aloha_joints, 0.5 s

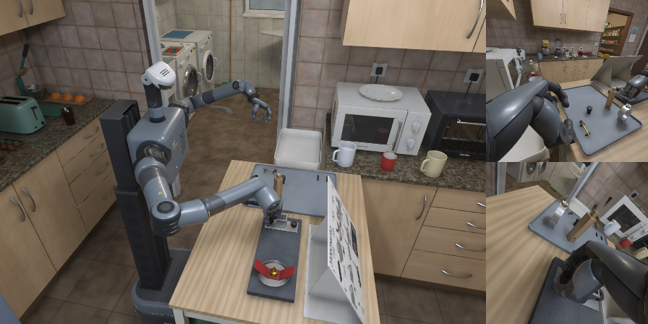R joints 51 77 -53 110 108 -57 -39, 540 -197 56, -1 0 -100, 25 97 0, 28, tips 17 24 124, 25 68 125, 6 68 125, -13 41 66. L joints -17 69 37 124 112 -64 20, 463 323 223, -1 -66 -75, -98 17 -13, 12, tips 17 -26 108, 26 -66 109, 6 -44 74, -13 -40 66. Torso joints 660. Base. Camera 551 -1178 1005, -10 82 -56, 99 12 0
[-0.301, 1.210, 0.653, 2.164, 1.946, -1.126, 0.352, 0.13, 0.017, -0.026, 0.108, 0.026, -0.066, 0.109, 0.006, -0.044, 0.074, -0.013, -0.040, 0.066, 0.897, 1.340, -0.919, 1.927, 1.893, -0.991, -0.682, 0.29, 0.017, 0.024, 0.124, 0.025, 0.068, 0.125, 0.006, 0.068, 0.125, -0.013, 0.041, 0.066, 0.660, 0.000, 0.000, 0.000]

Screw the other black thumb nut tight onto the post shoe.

[-0.306, 1.207, 0.661, 2.172, 1.945, -1.127, 0.356, 0.13, 0.017, -0.026, 0.108, 0.025, -0.066, 0.109, 0.006, -0.044, 0.075, -0.013, -0.040, 0.066, 1.001, 1.108, -0.897, 1.616, 2.061, -1.478, -1.350, 0.22, 0.017, 0.027, 0.123, 0.025, 0.065, 0.124, 0.006, 0.067, 0.125, -0.013, 0.041, 0.067, 0.659, 0.000, 0.000, 0.000]
